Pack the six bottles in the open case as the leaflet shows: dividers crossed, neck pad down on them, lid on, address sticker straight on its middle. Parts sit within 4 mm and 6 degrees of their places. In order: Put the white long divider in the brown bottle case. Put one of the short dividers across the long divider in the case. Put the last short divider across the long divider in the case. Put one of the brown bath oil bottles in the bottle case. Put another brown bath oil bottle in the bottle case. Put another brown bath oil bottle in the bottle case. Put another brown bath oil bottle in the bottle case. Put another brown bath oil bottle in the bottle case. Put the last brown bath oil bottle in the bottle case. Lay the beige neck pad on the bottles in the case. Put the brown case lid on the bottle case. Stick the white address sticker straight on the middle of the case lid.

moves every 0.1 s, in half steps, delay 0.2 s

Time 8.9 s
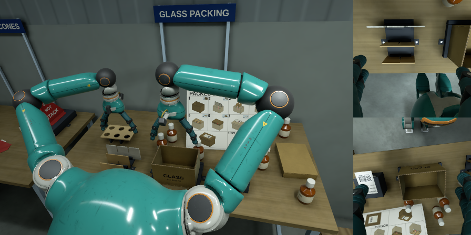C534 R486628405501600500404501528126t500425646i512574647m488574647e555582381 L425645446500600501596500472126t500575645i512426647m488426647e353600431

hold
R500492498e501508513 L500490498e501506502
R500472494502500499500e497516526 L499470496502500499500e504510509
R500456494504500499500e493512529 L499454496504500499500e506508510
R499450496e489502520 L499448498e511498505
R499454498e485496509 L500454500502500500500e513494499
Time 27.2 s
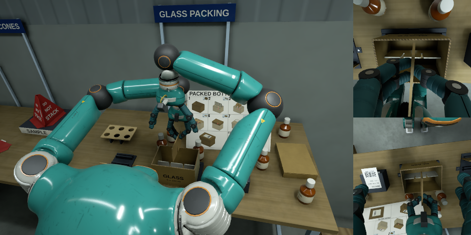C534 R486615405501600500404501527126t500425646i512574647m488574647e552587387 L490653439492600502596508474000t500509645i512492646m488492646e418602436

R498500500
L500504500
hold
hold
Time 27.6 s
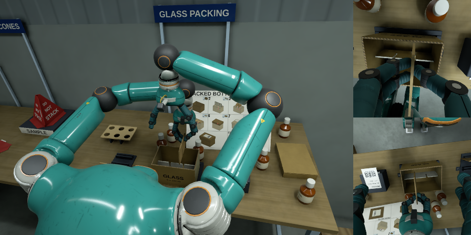C534 R486615405501600500404501528126t500425646i512574647m488574647e552587387 L494656438493600502597507479000t500509645i512492646m488492646e423604435

L499512498499500498500
L497528497495500495500
L497540497
L498546500
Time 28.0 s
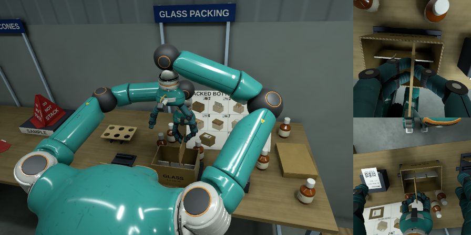C534 R486615405501600500404501527126t500425646i512574647m488574647e552587387 L493658438494600501597506478000t500509645i512492646m488492646e422604435

L500558498
L500564498
L500558500
L500546500
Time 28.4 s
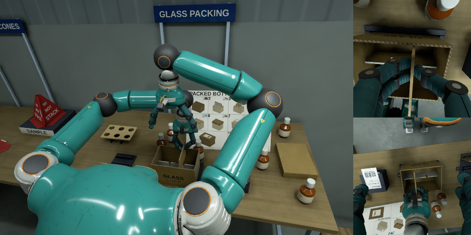C534 R486615405501600500404501527126t500425646i512574647m488574647e552587387 L493671438495600500598505478000t500509645i512492646m488492646e421612437

L500538500e500514500
L500536500
L500538500
L500542500
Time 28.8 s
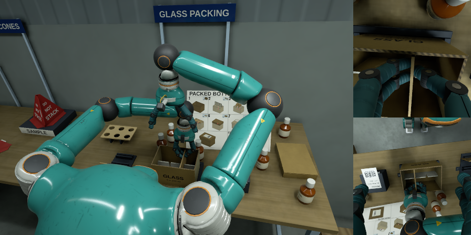C534 R486615405501600500404501527126t500425646i512574647m488574647e552587387 L493680438495600500598505478000t500509645i512492646m488492646e421617437

L500534500
L500522500
L500510500
hold
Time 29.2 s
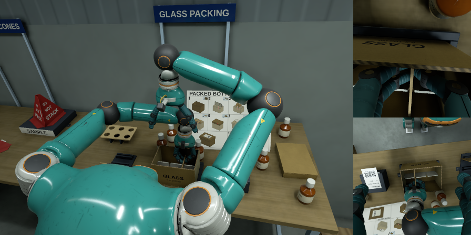C534 R486615405501600500404501528126t500425646i512574647m488574647e552587387 L493688438495600499598505478000t500509645i512492646m488492646e421621437

hold
hold
Lt500496498i500503499m500504498
Lt500501500i500501500m500501500
Lt500502500i500499500m500498500
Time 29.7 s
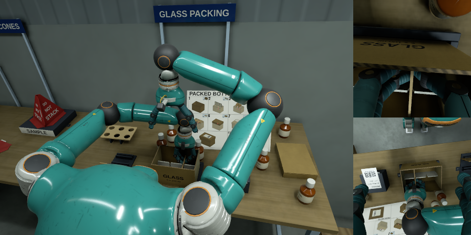C534 R486615405501600500404501527126t500425646i512574647m488574647e552587387 L493688438495600500598505478000t500510645i512492646m488492646e421621437

Lt500503500i500497500m500497500
Lt500503500i500496500m500496500
Lt500503500i500496500m500496500
L500500500i500496500m500496500
Lt500502500
L500486500
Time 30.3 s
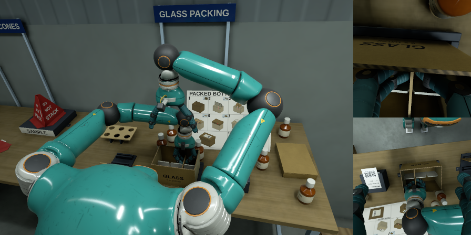C534 R486615405501600500404501527126t500425646i512574647m488574647e552587387 L493688438495600500598505478008t500513645i512488646m488488646e421621437

L500460500
L500438500
L500428500
L492430500500492500500t500506500i500494500m500494500
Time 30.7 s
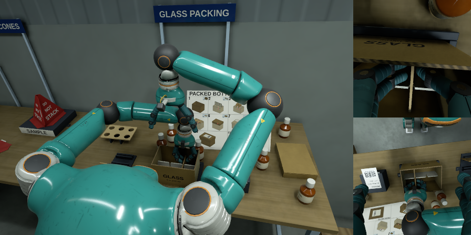C534 R486615405501600500404501527126t500425646i512574647m488574647e552587387 L493682438495600500598505478012t500515645i512486646m488486646e421617437

L473438499500476500500
L445456498500460500500
L412474498500444498500
L389488497499438498500
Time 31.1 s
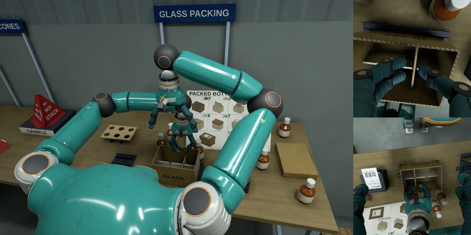C534 R486615405501600500404501527126t500425646i512574647m488574647e552587387 L489668438496600499599504491021t500520645i512482646m488481646e414609439

L382494495498436500500
L380498494500434500500
L382500493500436500500
L380500494500436500500
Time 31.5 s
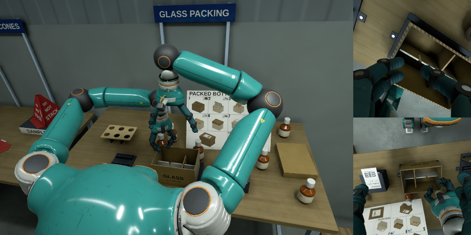C534 R485615405501600500404501527126t500425646i512574647m488574647e552587387 L465665437498600498593502537024t500521645i512480646m488480646e387606441

L380502494500438500500e381484466
L380502494500440500500e382480452
L380502494500442502500e387486442
L386500496500448502500
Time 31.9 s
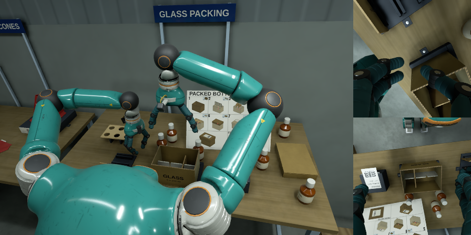C534 R486615405501600500404501527126t500425646i512574647m488574647e552587387 L442665436500600499569501572024t500521645i512480646m488480646e366604437

L394502496500458502500
L408500497500466502500
L424502497500474502500
L447506499502482500500
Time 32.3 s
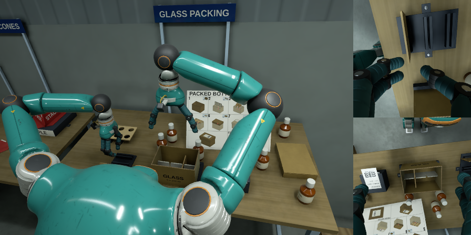C534 R486615405501600500404501527126t500425646i512574647m488574647e552587387 L413666435500600499533501595024t500521645i512480646m488480646e338601419

L473512499
L490512499500498502500
hold
hold
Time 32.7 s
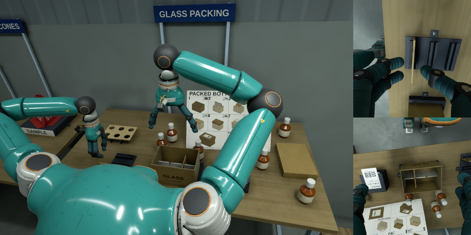C534 R485615404501600500404501527126t500425646i512574647m488574647e552587387 L404667435501600500522500598024t500521645i512480646m488480646e332601412

hold
L500524502t500497500i500503500m500504500
L497546503t500499500i500501500m500502500
L497556503500500498500t500495499i500504499m500504499
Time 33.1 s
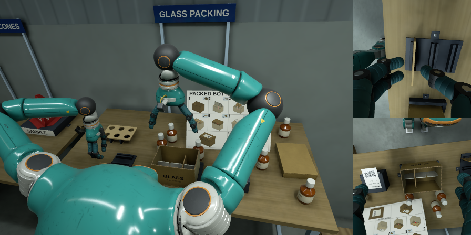C534 R486615405501600500404501527126t500425646i512574647m488574647e552587387 L403669435500600500522500598024t500521645i512480646m488480646e332602413

L500556502t500500501i500501500m500501500
L500550500t500496499i500503499m500503499
L500540500t500500501i500501501m500500501
L500532500t500497499i500502500m500502500
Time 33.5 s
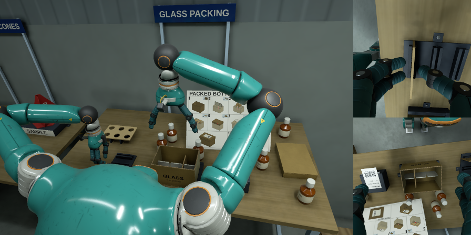C534 R486615405501600500404501527126t500425646i512574647m488574647e552587387 L403681436500600500522500598018t500518645i512483646m488483646e333607415

L500522500t500499501i500501501m500502501e503502505
L500512500t500496500i500504500m500505500
Lt500497501i500504500
L500500500t500496500i500505500m500505500
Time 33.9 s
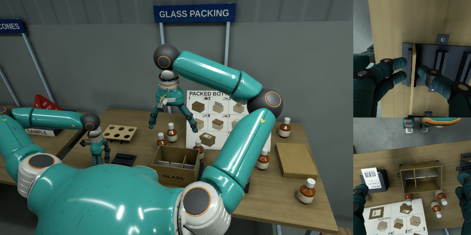C534 R486615405501600500404501527126t500425646i512574647m488574647e552587387 L403687436500600500522500598014t500516645i512485646m488485647e333608416

Lt500496500i500505500m500505500
Lt500495500i500505500m500505500
Lt500495500i500505500m500505500
Lt500501500i500505500m500505500
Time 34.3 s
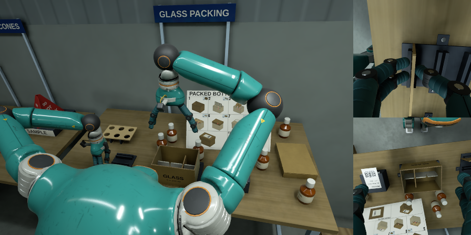C534 R486615405501600500404501527126t500425646i512574647m488574647e552587387 L403687436501600500522500598005t500512645i512489647m488490647e333608416

Lt500498499i500502499m500502499
Lt500493496i500504497m500505497
Lt500487494i500506496m500506496
Lm500507497
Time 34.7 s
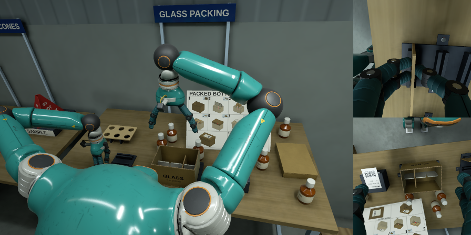C534 R486615405501600500404501527126t500425646i512574647m488574647e552587387 L403687436501600500522500598001t500511646i512493647m488493647e333608416

L500496500m500507497
L500478500t500490496m500508497
L502456500i500507497
L508442502
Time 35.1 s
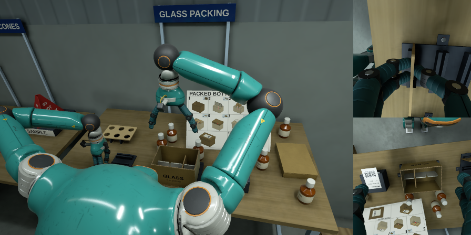C534 R486615405501600500404501528126t500425646i512574647m488574647e552587387 L403687436501600500522500598000t500509645i512492646m488492646e333608415

L520438501500504500500
L547436504500516500500
L569438505500528502500
L577446505498538501500
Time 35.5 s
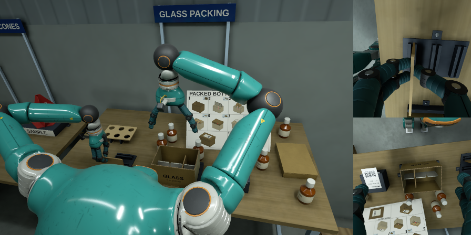C534 R485615405501600500404501527126t500425646i512574647m488574647e552587387 L406674436501600500524500597000t500509645i512492646m488492647e336603417

L577456505498546500500e566486548
L573464504498550500500
L569470503500550500500
L569474505500550500500
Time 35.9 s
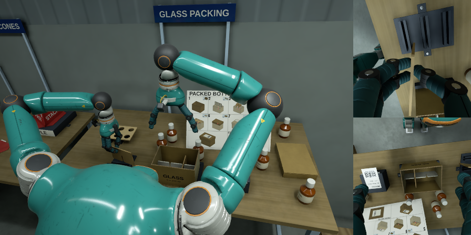C534 R486615405501600500404501527126t500425646i512574647m488574647e552587387 L423662437500600499553501585000t500509645i512492646m488492647e351601428

L566476507500550500500
L568478507500550500500
L567480505500550500500
L569482505500550500500
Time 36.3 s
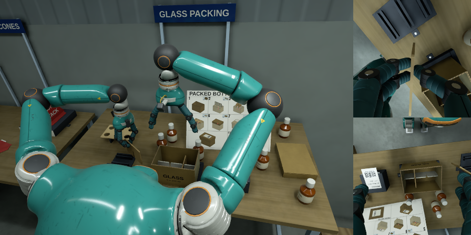C534 R486615405501600500404501528126t500425646i512574647m488574647e552587387 L437657438499600499579502562000t500509645i512492646m488492647e362601434

L572486508500550500500
L577492507500550500500
L579494508500550500500
L580498508500546500500e583498505
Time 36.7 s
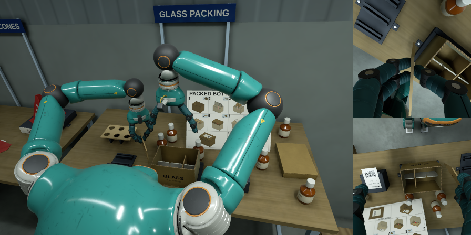C534 R486615405501600500404501527126t500425646i512574647m488574647e552587387 L454653439498600499597503523000t500509645i512492646m488492647e383601440

L580504508502542500500
L570508508502534500500
L556512506500526500500
L534514504500516500500
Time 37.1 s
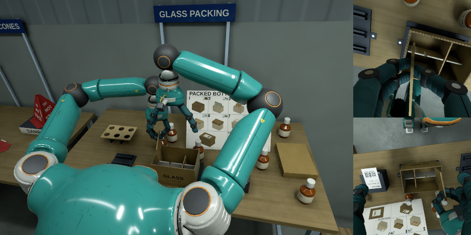C534 R486615405501600500404501527126t500425646i512574647m488574647e552587387 L470652440497600500600503492000t500509645i512492646m488492647e397601440

L514516502
L504512501500502498500
hold
hold
